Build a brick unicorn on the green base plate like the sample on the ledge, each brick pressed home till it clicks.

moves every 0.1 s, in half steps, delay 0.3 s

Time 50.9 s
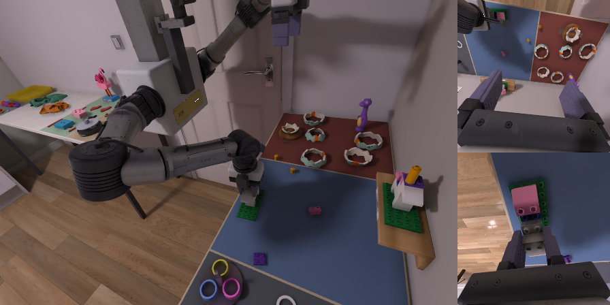C538 R500634363500600500594500465030e430565327 L537537407500600500547500588094e522524481

R500500500
hold
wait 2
R500474500
R504448499
R522428496500496500500
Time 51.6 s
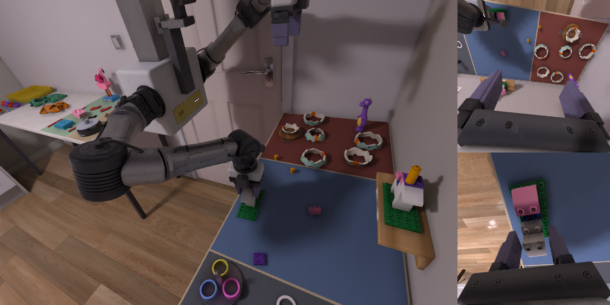C538 R500634364500600500594500465045e430565327 L537537408500600500547500588094e522523481

R542430493500490500500e525464514
R572464488500484500500
R592508483500480500500
R601540484500480500500
R599550484500480500500
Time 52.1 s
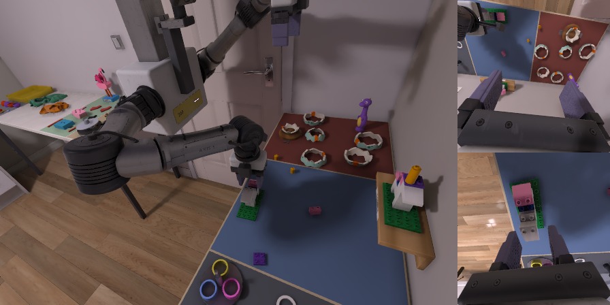C538 R505620362500600500595500469045e434558330 L536537408500600500547500588094e522524481

R598554483498478501500e585528539
R598554483497478499500
R598558483499480498500
R591560485499480498500
R568554487499484498500
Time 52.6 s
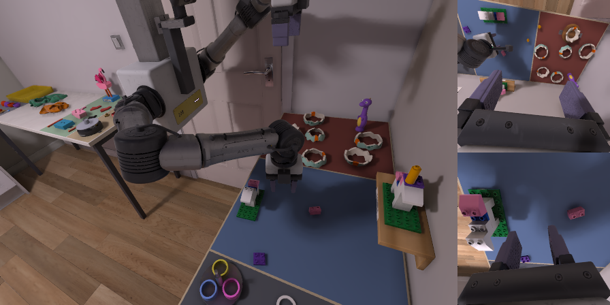C538 R531630357499600500599501488045e456566339 L536537408500600500547500588094e521524481

R544542492499490498500
R519526495
R506510498
hold
hold
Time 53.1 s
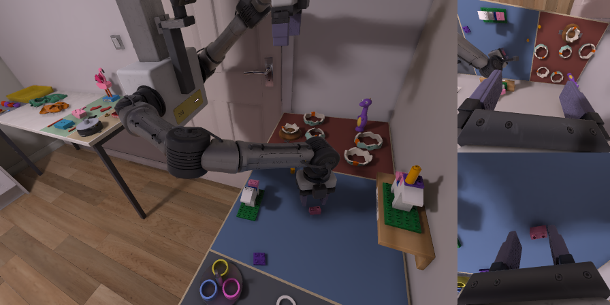C538 R548642354500600500600500501045e470576347 L537537408500600500547500588094e521524481

R502520499
R502536499500500500460
R501536502500500500460
R501518502500500500460e506502504
hold
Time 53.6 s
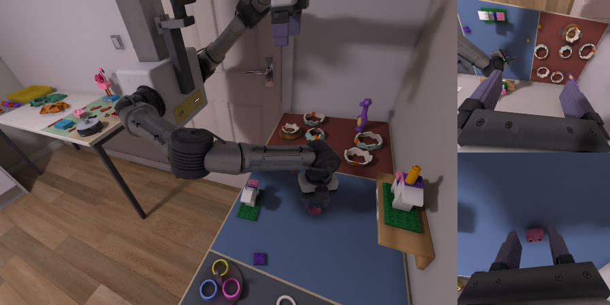C538 R549645354500600500600500501045e470578348 L537537408500600500547500588094e522524481

hold
R497502499500500500463
R497502499
hold
hold
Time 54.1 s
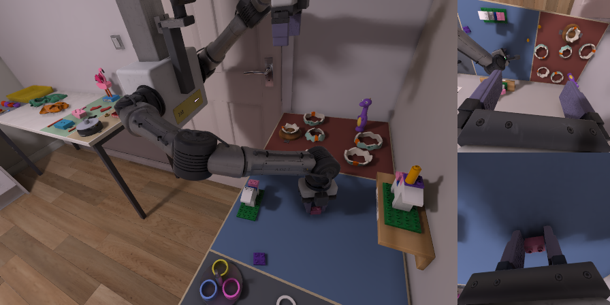C538 R549649354500600500600500501030e471578348 L537537408500600500547500588094e522523481

hold
hold
R489484504500504500500
R476464509500506500500
R454446513500510500500
R436444518501514502500
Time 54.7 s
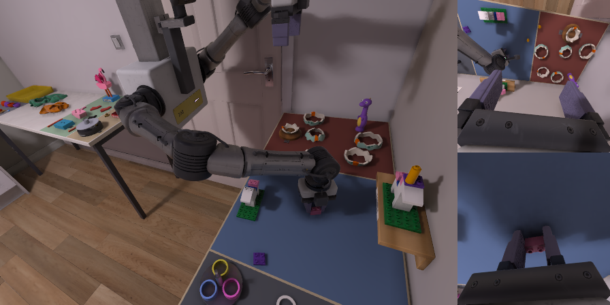C538 R548648354500600500600500500030e470578348 L537537408500600500547500588094e522523481

R424446524501516502500
R418450526501518502500e435452463
R416452527500518500500
R416452527500518500500
R416454527501518502500
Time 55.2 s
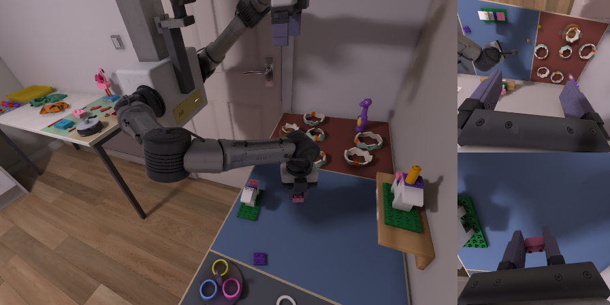C538 R532635360500600500599500488030e456567338 L537537408500600500547500588094e522523481

R416456527503520501500
R414468528501520502500
R416484527501518502500e442484481
R439510521501514502500
R467526510
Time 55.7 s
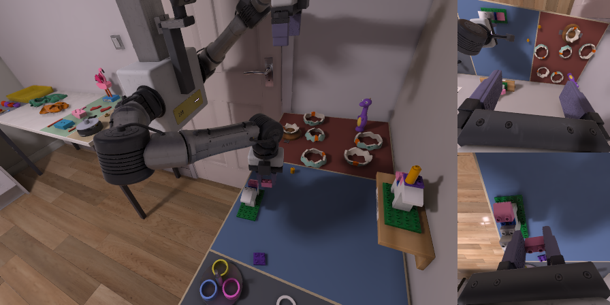C538 R510623367501600500596499471030e439560331 L537537408500600500547500588094e522524481

R491524504
hold
R500500500
hold
R500502500
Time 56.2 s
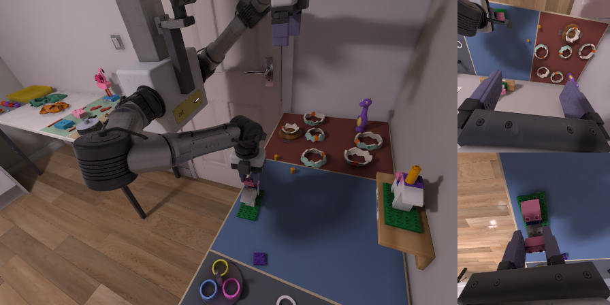C538 R502627370500600500594500465030e434560329 L537537408500600500547500588094e521524481

R502512499
R502524499
R500524500
R500516500
R500508500
R500504500
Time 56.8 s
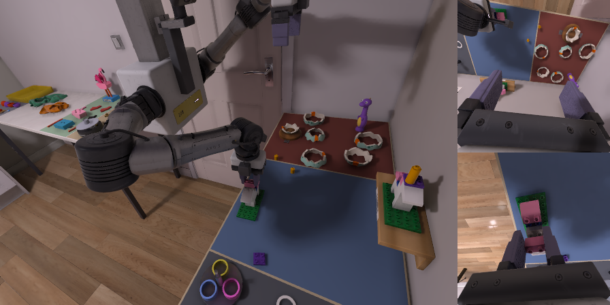C538 R502630370500600500594500466030e435562329 L537537408500600500547500588094e521524481

R500504500
R500504500
R500504500
R500506500
R500514500
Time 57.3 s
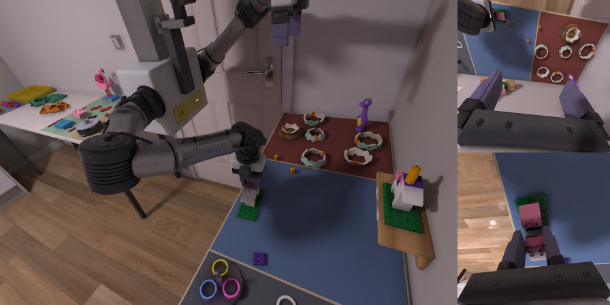C538 R502632370500600500594500466030e435563329 L537537408500600500547500588094e521524481

R498520501
R498516501
R498516501500500500500
hold
hold
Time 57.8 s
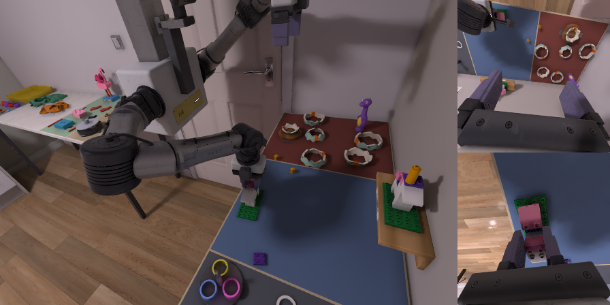C538 R502633370500600500594500465030e435563329 L537537407500600500547500588094e522523481

R498508501500500500515
R500502500
hold
hold
R500500500
hold
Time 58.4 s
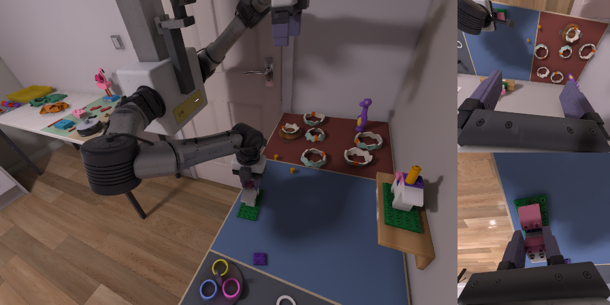C538 R502633370500600500594500465039e435563329 L537537408500600500547500588094e521524481

hold
hold
R500476500
R500452494500496500500e487474500
R501440474500476500500
R501448452500454500500
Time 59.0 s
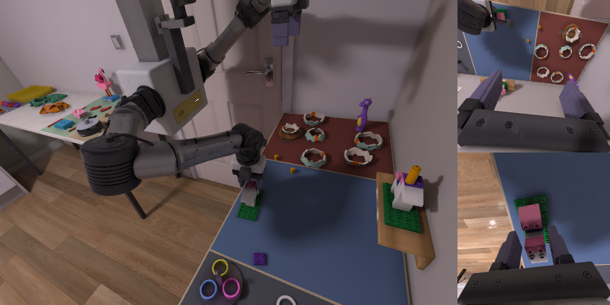C538 R502633370500600500594500465045e435563329 L537537408500600500547500588094e521524481

R500474438500438500500
R500504432500430500500
R501522429500428500500
R501526429500428500500e480516492
R501526429500426500500e483514494
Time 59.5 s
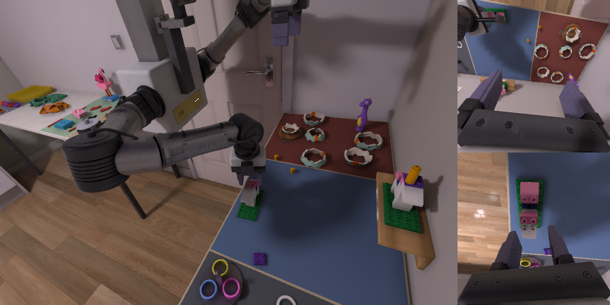C538 R502622360500600500600500499045e427561328 L537537408500600500547500588094e522524481

R501526429500426500500e485514495
R501528429500428500500
R501526429497428499500
R501526429497428499500
R501526429500426500500
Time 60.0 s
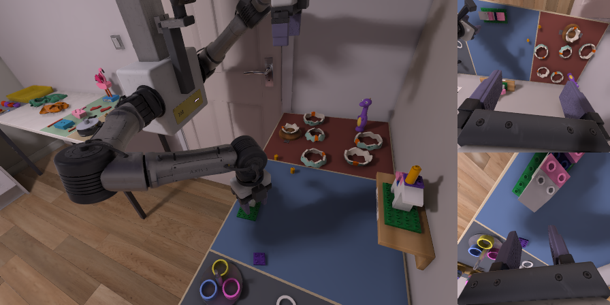C538 R502628341500600501580500560045e423566326 L537537408500600500547500588094e522524481

R501532429500426500500
R501540434500430500500e506516500
R499546451498450501500
R501542474498470501500
R500528489
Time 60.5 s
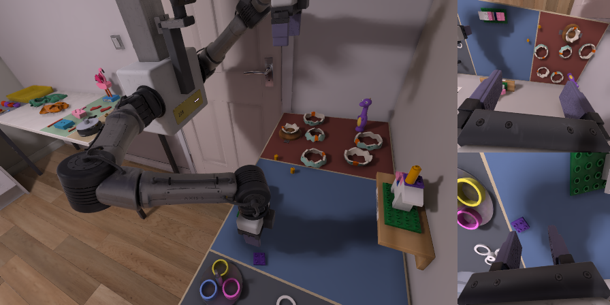C538 R502636323500600501527499596045e423571325 L537537408500600500547500588094e522524481

hold
R499500498499500498500
hold
hold
R501524502
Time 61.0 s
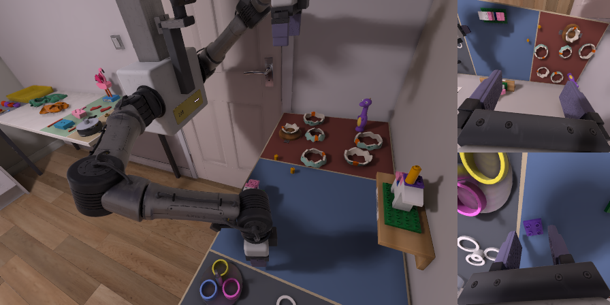C538 R502643317500600500509500600045e424573325 L537537408500600500547500588094e521524481

R501546502500500500460
R500544500500500500460
R500522500500500500460
hold
R500500500500500500463
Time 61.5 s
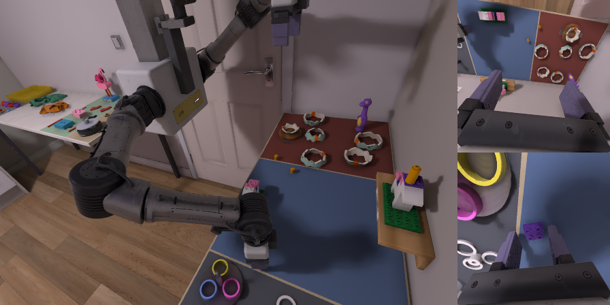C538 R502649317500600500508500600045e425576325 L537537408500600500547500588094e522524481

hold
hold
hold
hold
hold
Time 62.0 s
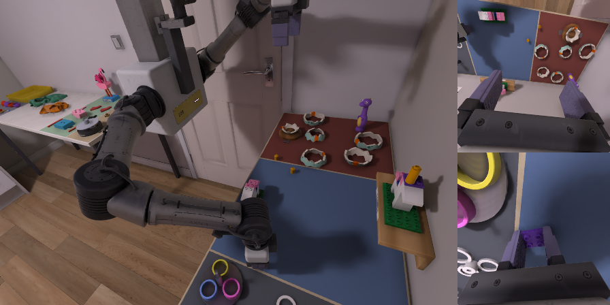C538 R502650317500600500509500600030e425577325 L537537408500600500547500588094e522524481

R500478500
R501454502
R501426508500494500500e491468499
R500414517500484500500e489462500
R498420541500466500500e487464500
R496436563501450502500
R495458579501440502500
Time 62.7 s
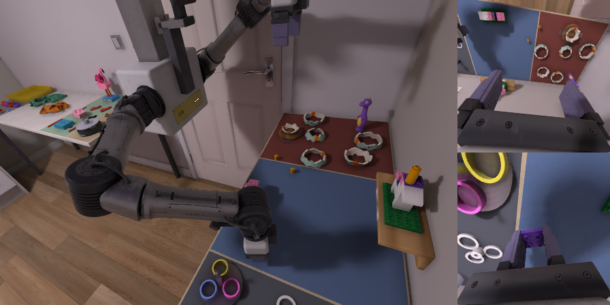C538 R502637319501600500504500600030e423571325 L537537408500600500547500588094e522523481

R495474583500436500500
R495482583500434500500
R495482585502432499500
R495484585503432501500e519486506
R495486583501434502500e519484506
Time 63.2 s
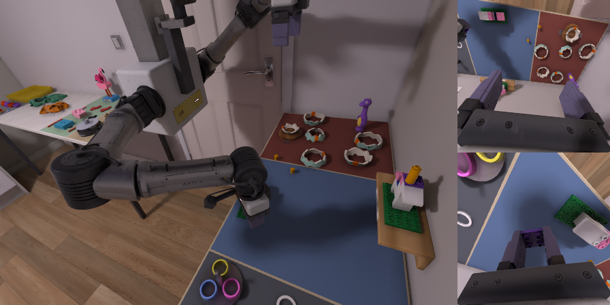C538 R501626338500600499453501588030e421567325 L537537408500600500547500588094e522524481

R497490582500434500500e524488506
R496500581500438500500e528496507
R497514561502454499500e524500506
R498526535502472499500
R499520513500488500500
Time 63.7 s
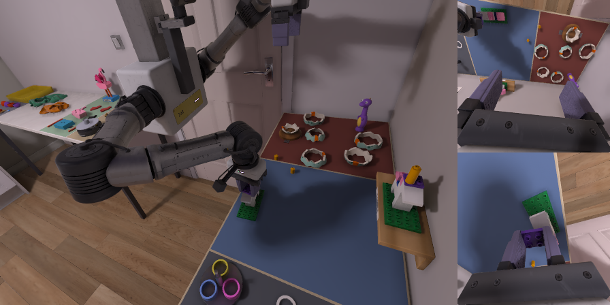C538 R500623360500600500411500547030e427564327 L537537408500600500547500588094e522523481

hold
hold
hold
R500504500
R500508500
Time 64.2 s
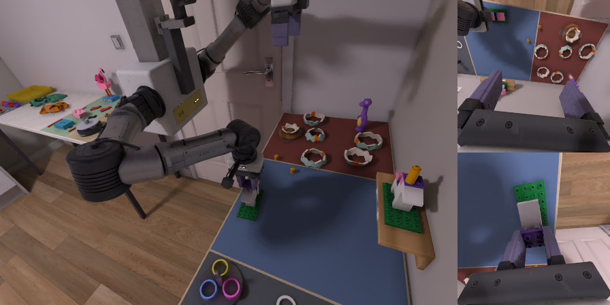C538 R500627365500600500406500535030e429565327 L537537408500600500547500588094e521524481

R502508499503500501500
R502506499
R500504500500500500500
R500504500
R500504500
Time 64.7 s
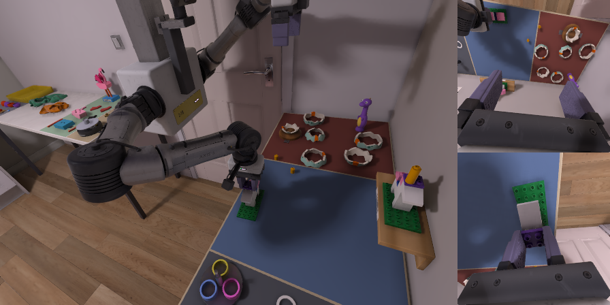C538 R500628365500600501406499535030e429566327 L537537408500600500547500588094e521524481

R500506500
R498514501
R498520501
R498520501
hold
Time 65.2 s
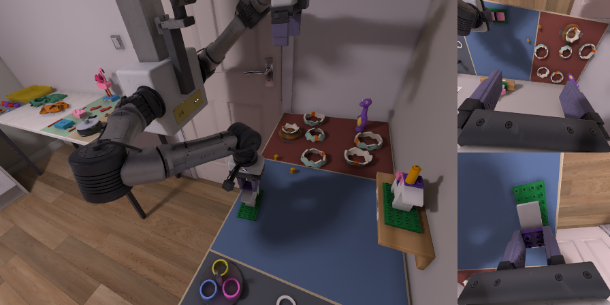C538 R500629365500600500406500535030e429566327 L537537407500600500547500588094e521524481

hold
R498508501500500500513
R500502500
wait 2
R500500500
hold
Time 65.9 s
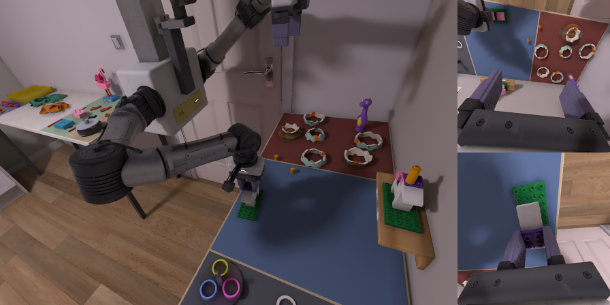C538 R500630365500600500406500535035e429567327 L537537408500600500547500588094e521524481

hold
hold
R501476502
R507454506500502500486
R530448523
R554464542500504500500e562472524
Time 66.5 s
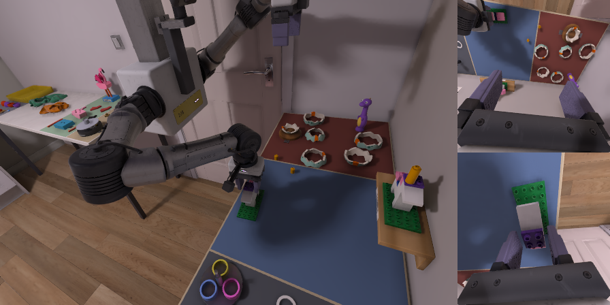C538 R500630365500600500406500535043e429566327 L537537408500600500547500588094e521524481

R572496556500504500500
R578524560500504500500
R576542561500504500500
R574546562500506500500
R574548562500506500500e588518552
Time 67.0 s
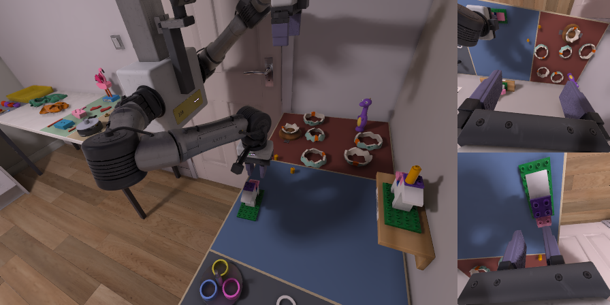C538 R512622373500600500407500537029e445562333 L537537408500600500547500588094e522523481

R576548561500506500500
R576548559499504498500
R570550557499504498500
R552546542
R533538526
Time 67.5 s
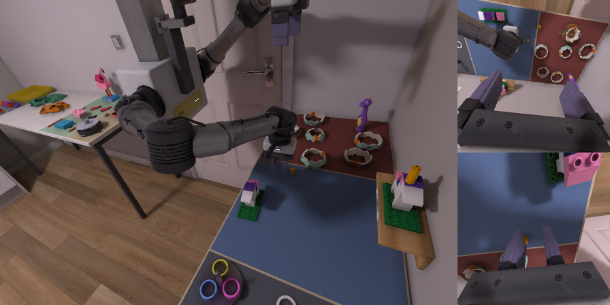C538 R534635390499600500409499542029e468568347 L537537408500600500547500588094e522523481

R514522510
R503508501500502500500
hold
R500500500
R500504500
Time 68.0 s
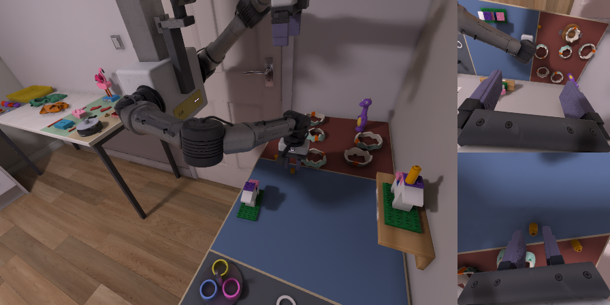C538 R542643397500600500410500543029e476574354 L536537408500600500547500588094e522523481

R500520500
R499536498500500500471e503516503
R500532500e507512506
R501518502
hold
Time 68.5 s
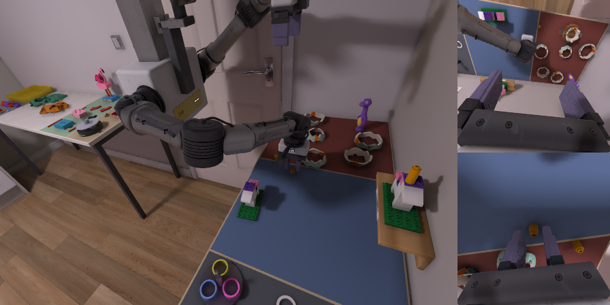C538 R542646397500600500410500544029e477576354 L537537408500600500547500588094e522523481

hold
R499500498
hold
hold
hold
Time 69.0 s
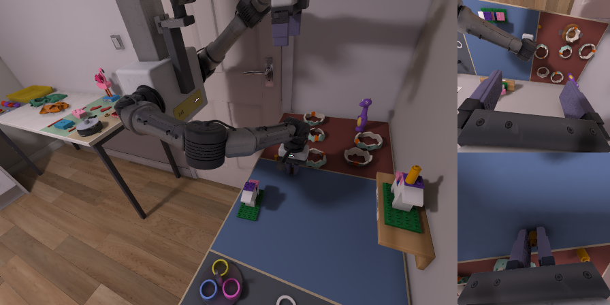C538 R542649397500600500410500544014e477577355 L537537408500600500547500588094e522523481

R491480493
R478460482500498500500
R457444465500496500500
R439442452500496500500
R428442444500496500500e424460439
R423446441500496500500e419460443
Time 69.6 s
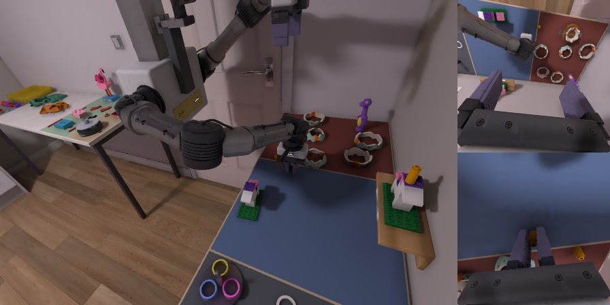C538 R537642393500600500410500543013e472573350 L537537408500600500547500588094e522523481

R423448441501494502500
R423448441501494502500
R424450439
R424452439500496500500
R421462438500494500500e401486464
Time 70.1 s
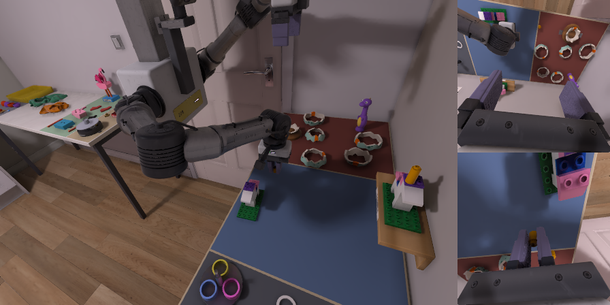C538 R520629380500600500408500539013e451564336 L537537408500600500547500588094e522524481

R423478441
R444506459499496503500
R470528477
R491526493
R499510498
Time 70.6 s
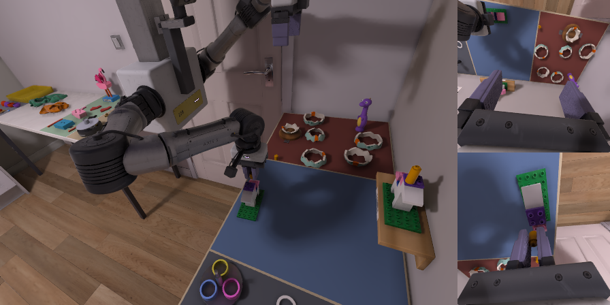C538 R500620365501600500407501536013e427562327 L536537408500600500547500588094e522524481

hold
hold
R503504501502500499500
R503506501
R500506500
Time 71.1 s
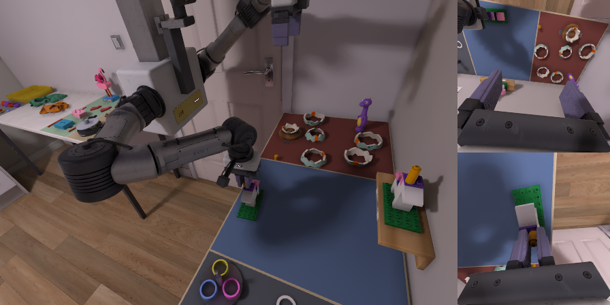C538 R497624363500600500406500535013e426564327 L537537408500600500547500588094e522524481

R500504500
R500504500
R500504500
R500506500
R500508500
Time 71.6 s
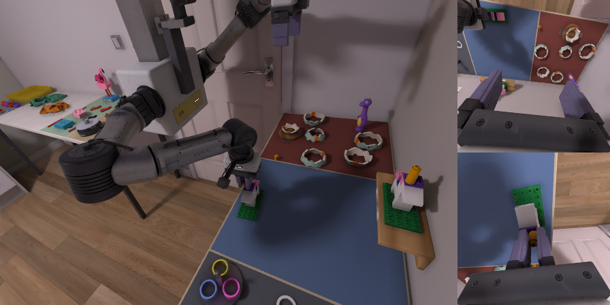C538 R498625364500600500406500535013e426565327 L537537408500600500547500588094e522524481

R498512501
R498518501
R498516501
hold
hold
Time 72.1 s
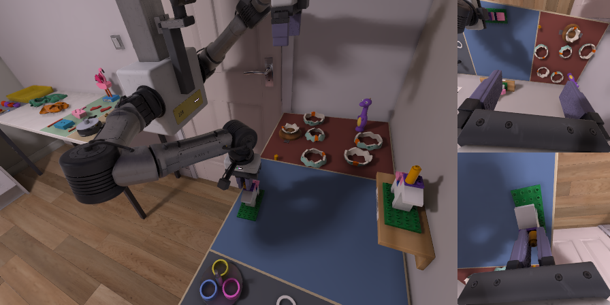C538 R498627364500600500406500535014e426565327 L537537407500600500547500588094e522523481

R498508501500500500516
R500502500
hold
hold
hold
R500498500
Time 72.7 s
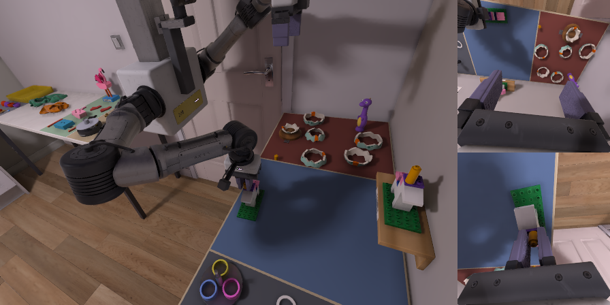C538 R498627364500600501406500535024e426566327 L537537408500600500547500588094e522524481

hold
hold
hold
R501476502
R505454507
R520448531e526466512
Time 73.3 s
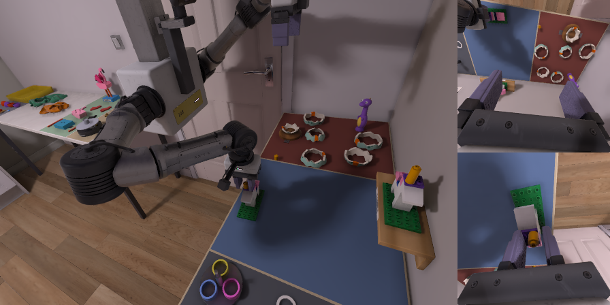C538 R498627364500600501406500535029e426566327 L537537408500600500547500588094e521524481

R534462558501502502500
R547490581500504500500
R549522586500506500500
R547540587
R547544585500504500500e591508543
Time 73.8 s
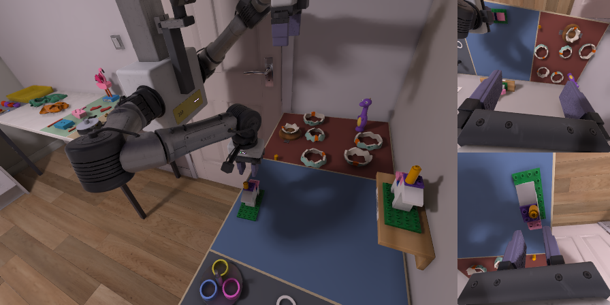C538 R504618374500600500407500536029e436560330 L537537408500600500547500588094e522523481

R549544584500504500500e588508548
R549544586500506500500e589512554
R549544586
R549544586499504498500
R549546584499504498500
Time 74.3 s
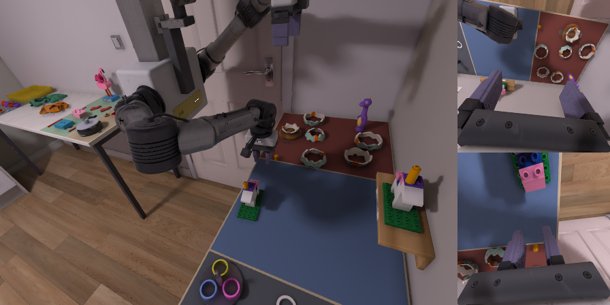C538 R517629396499600500408499540029e460562341 L537537408500600500547500588094e521524481

R545546579502504499500
R532544558502504499500e549526550
R520536535
R508522516
hold
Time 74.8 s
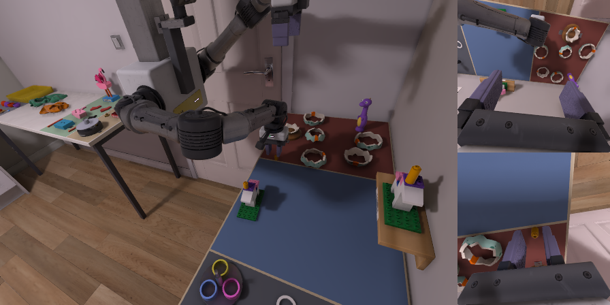C538 R529640416500600500410500543029e478570357 L537537408500600500547500588094e521524481

hold
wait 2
R500518500
R500536500500500500470
R500536500
R500518500
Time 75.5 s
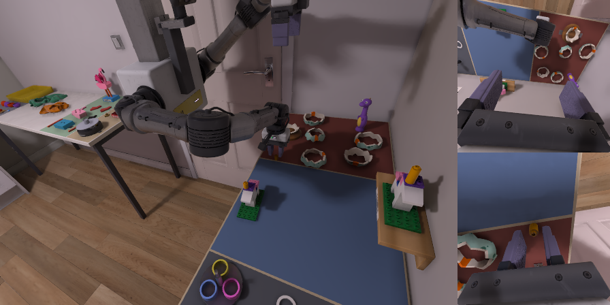C538 R530643418500600500410500544029e480572359 L537537408500600500547500588094e521524481

hold
R500502500
hold
hold
R494482489
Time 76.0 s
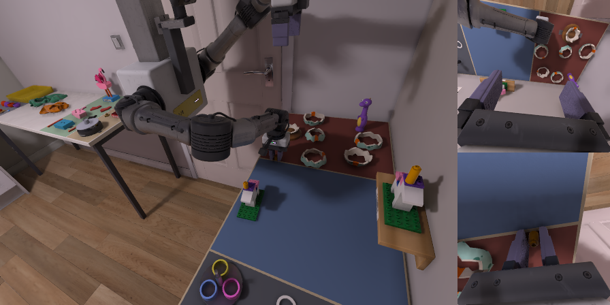C538 R530649418500600500410500544015e481575359 L537537408500600500547500588094e521524481

R487462477500498500500
R474448454
R463446435500496500500e445460446
R456448422e435460441
R455452419498496501500e429466441
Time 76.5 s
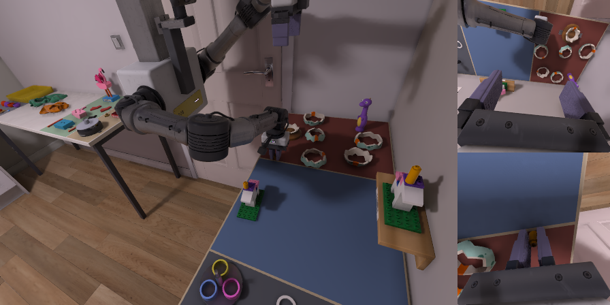C538 R528644415500600500410500543014e476571355 L537537408500600500547500588094e521524481

R453456419499496503500e426472444
R453456421501494502500
R455456421
R455456419500496500500
R455456419500496500500
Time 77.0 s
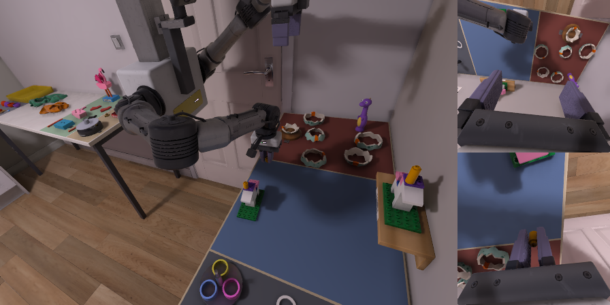C538 R515630393500600500408500539014e457563340 L537537408500600500547500588094e522523481

R453456419500496500500
R453460419500496500500e415486472
R455470421498496501500e418494475
R467492440498496501500e440506482
R478512463e466514489
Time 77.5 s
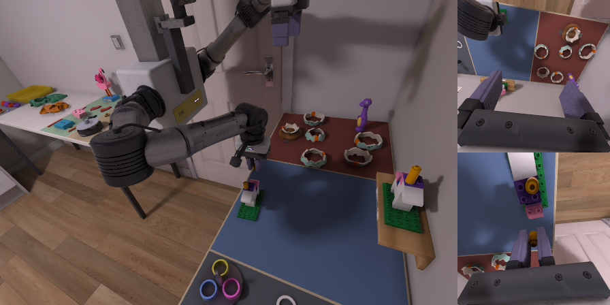C538 R504620375500600501407500536014e434560329 L537537408500600500547500588094e522524481

R490516485e485508495
hold
hold
hold
R503504501
